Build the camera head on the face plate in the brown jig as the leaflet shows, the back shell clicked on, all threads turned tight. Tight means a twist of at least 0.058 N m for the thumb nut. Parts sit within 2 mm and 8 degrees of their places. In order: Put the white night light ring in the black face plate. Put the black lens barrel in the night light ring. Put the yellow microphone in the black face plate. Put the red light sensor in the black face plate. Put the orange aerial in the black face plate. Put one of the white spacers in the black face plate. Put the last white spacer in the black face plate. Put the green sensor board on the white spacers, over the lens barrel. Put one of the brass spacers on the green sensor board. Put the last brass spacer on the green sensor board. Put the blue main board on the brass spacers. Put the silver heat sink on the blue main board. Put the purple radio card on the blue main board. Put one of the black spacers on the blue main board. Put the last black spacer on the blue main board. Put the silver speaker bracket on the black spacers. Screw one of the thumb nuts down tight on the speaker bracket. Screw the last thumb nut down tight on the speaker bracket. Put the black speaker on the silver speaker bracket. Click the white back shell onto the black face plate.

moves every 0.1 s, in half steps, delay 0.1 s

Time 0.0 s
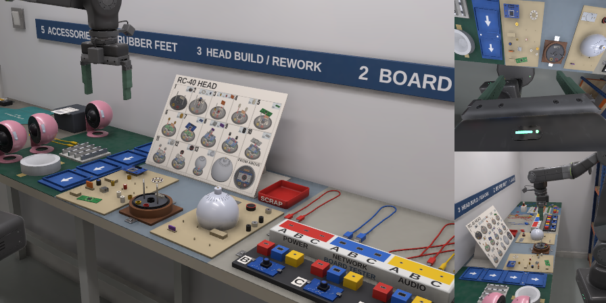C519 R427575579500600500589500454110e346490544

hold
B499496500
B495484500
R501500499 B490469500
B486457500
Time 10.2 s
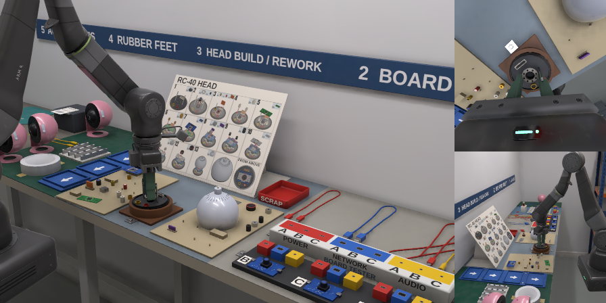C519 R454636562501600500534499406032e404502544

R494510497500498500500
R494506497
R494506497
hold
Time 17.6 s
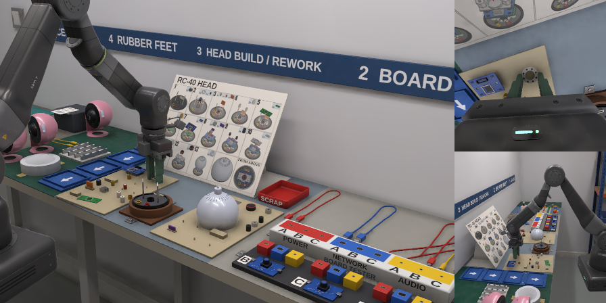C519 R451645610499600500567501425031e405516571

hold
hold
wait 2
R499498499
R499494499
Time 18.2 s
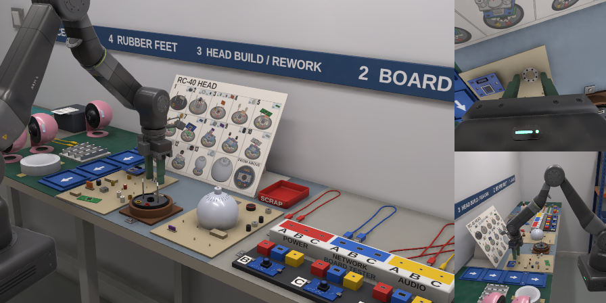C519 R451645610499600500567500425044e405516571

hold
hold
hold
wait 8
R500498500500494500500
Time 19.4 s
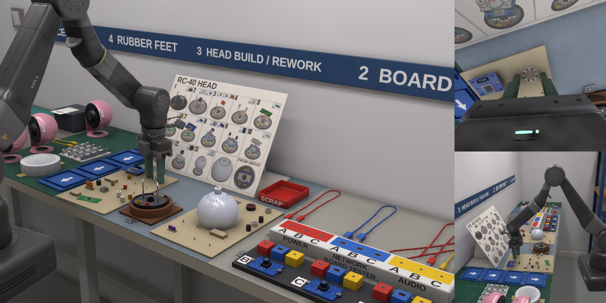C519 R451644610499600500567500425044e405515571

R504498501500488500500
R504500501499484499500
R503500503500482497500
R500500503501488499500
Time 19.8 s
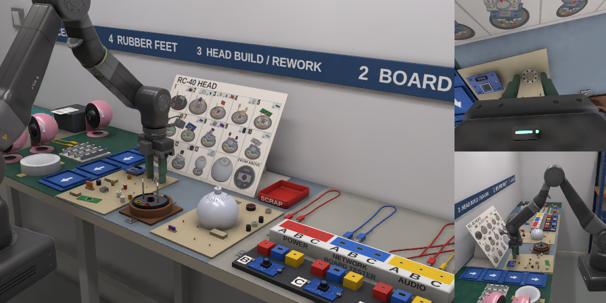C519 R452644611500600500575500434044e405516571

R500502500
R501502499500498500500
hold
R499498499
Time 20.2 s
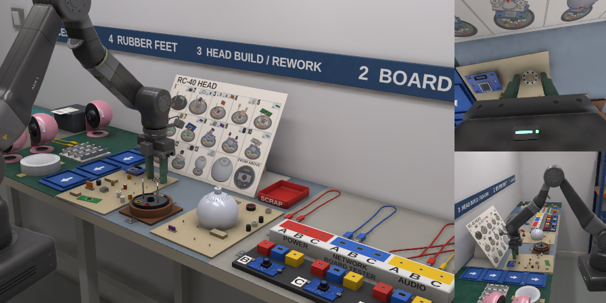C519 R452645611500600500576500435044e405516572

R497498500500500500485
hold
hold
hold
hold
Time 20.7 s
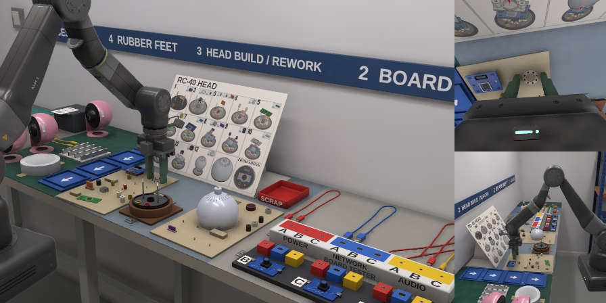C519 R452645611500600500576500435034e405516572

hold
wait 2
R499500499500500500509
hold
hold
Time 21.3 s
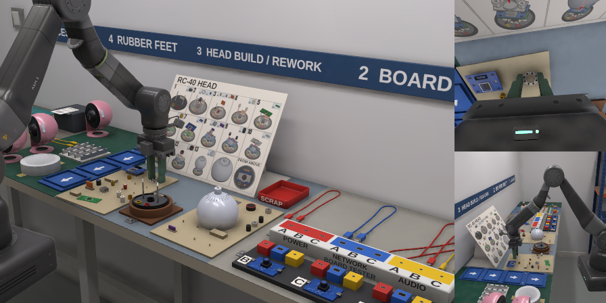C519 R452645611500600500576500435031e405516572

hold
R499498499
hold
R499498499500502500500
R497498497500506500500
hold
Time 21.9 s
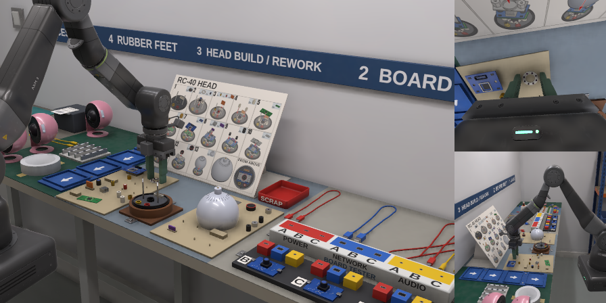C519 R452645611500600500576500434040e405516572

R497498497
R499500499500500500488
R499500499
hold
hold
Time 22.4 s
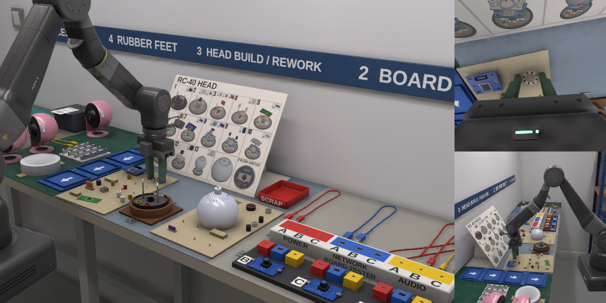C519 R452645611500600500575500433040e405516572

hold
hold
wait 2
R499494499
R499486496
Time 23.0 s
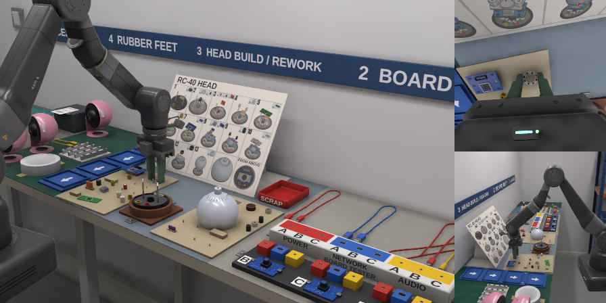C519 R452645611500600500575500433031e405516571

R500472477500490500500
R502460453500476500500
R503450426501460499500
R505446405500448500500
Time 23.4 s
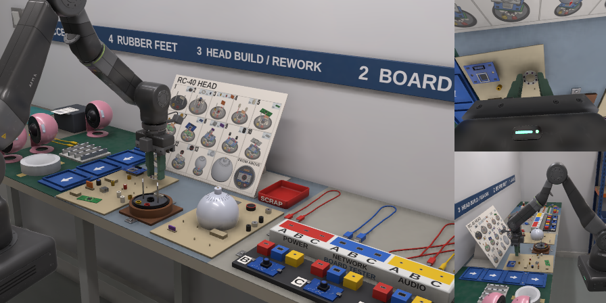C519 R452638604500600500583500444031e403509563

R505446394500440500500
R505446391500438500500
R503448390500440500500
R503456395497442500500
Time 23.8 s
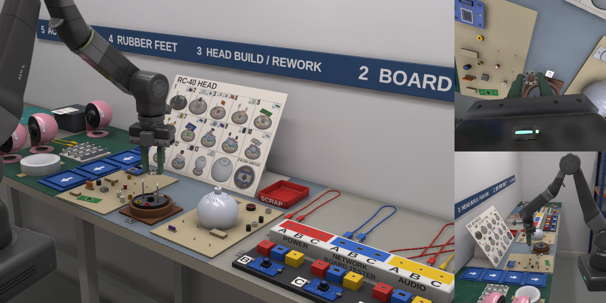C519 R453626581500600501599500486031e398499545

R503476412497450500500
R502496434500462500500
R500506463500480500500
R500508489
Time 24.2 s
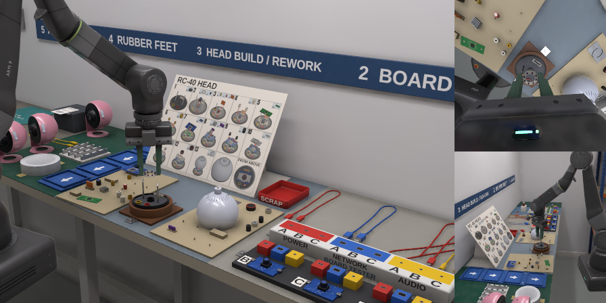C519 R454622563500600501598500519031e396497537

hold
R500500500499500499500
hold
hold
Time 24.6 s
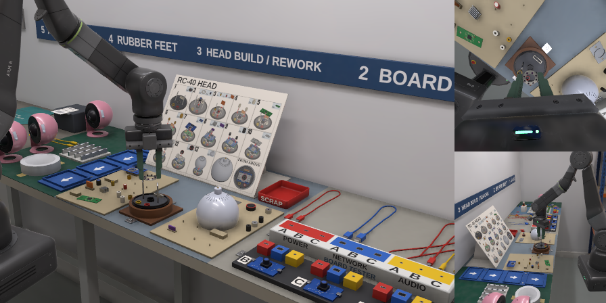C519 R454623563500600500598500520031e396497537

hold
R499514499
R499530499
R499538499500506500500
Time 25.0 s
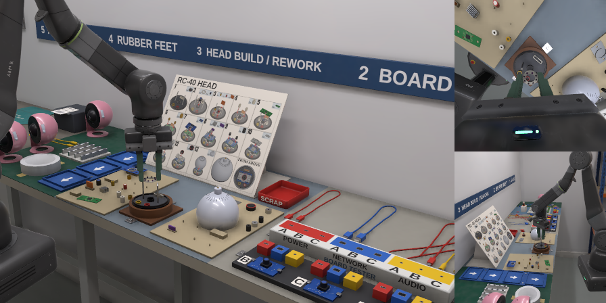C519 R454626563500600500598500520031e398498539

R497540497500514500500
R499538499500520500500
R499532499500522500500
R499518499500518500500
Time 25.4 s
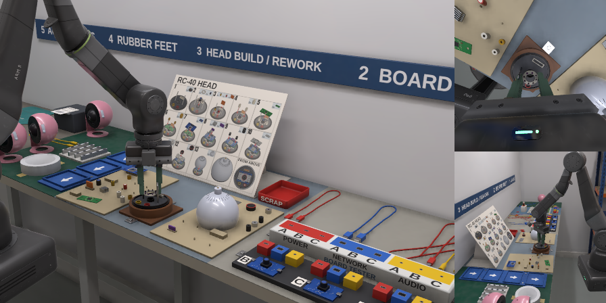C519 R454635562500600500600500507031e404501543

R497506500500512500500
R499500501501510499500
R499500499500508500500
R499498499500508500500
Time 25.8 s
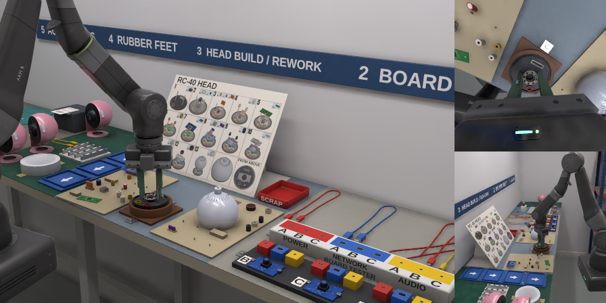C519 R454636562500600500600500498031e404502544

R499498499500510500500
R497498500500510500500
R497500500500508500500
hold
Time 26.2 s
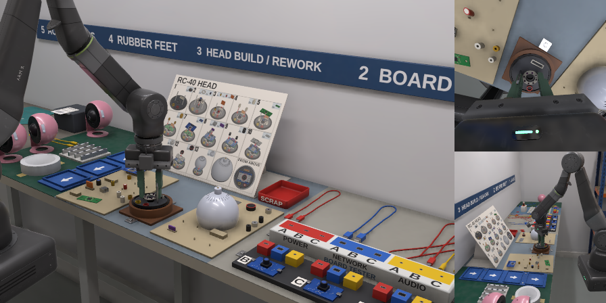C519 R454636562500600500600500491031e404502544

R499498499
hold
hold
hold
R499500501500492500500
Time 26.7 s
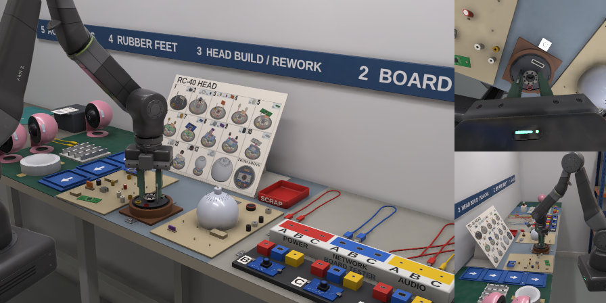C519 R454636562500600500600500491031e404501544

R499500501500486500500
R500502500
R500504500
R497506500
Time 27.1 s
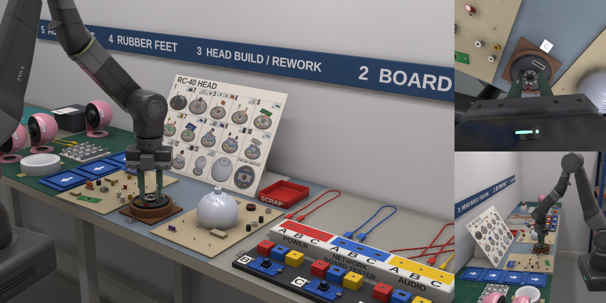C519 R454637563500600500600500497031e405502544

R497506500
hold
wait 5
R499500499
R499502499501502499500
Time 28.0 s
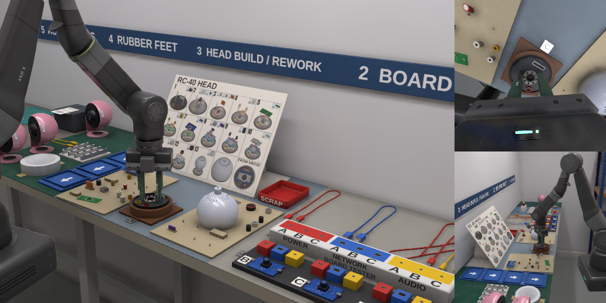C519 R454637563500600500600500497031e406502545

R499504499
R499506499500500500500
R497506500
hold
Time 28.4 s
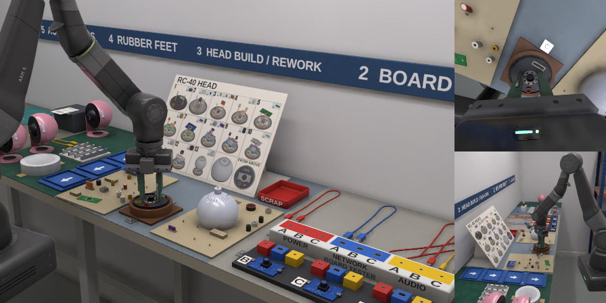C519 R454639563500600500600500496031e406503545

hold
hold
hold
hold
R499500499500500500505
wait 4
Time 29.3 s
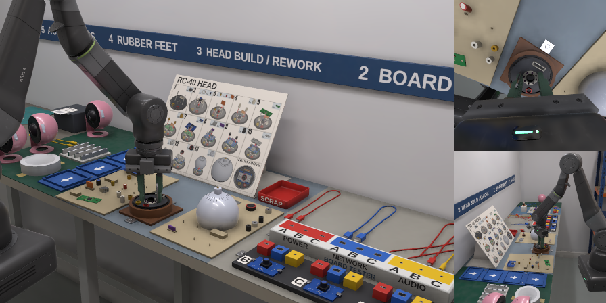C519 R454639563500600500600500496037e406503545

hold
hold
R497496500
R497480500
R499454499
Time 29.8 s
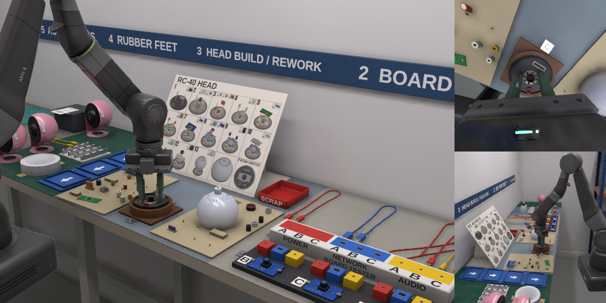C519 R454637563500600500600500496036e405502544

R499424499
R499400501
R490388510
R476388521
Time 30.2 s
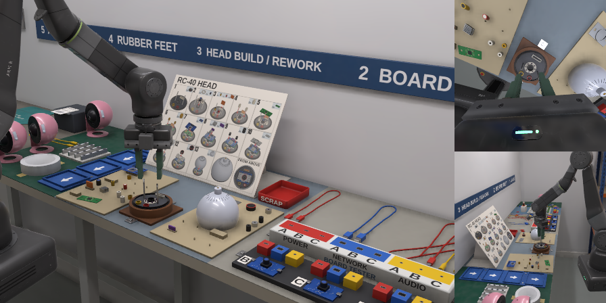C519 R454617563500600500600500496036e392495534

R455426539500500500488
R433486560
R422534572
R422558575
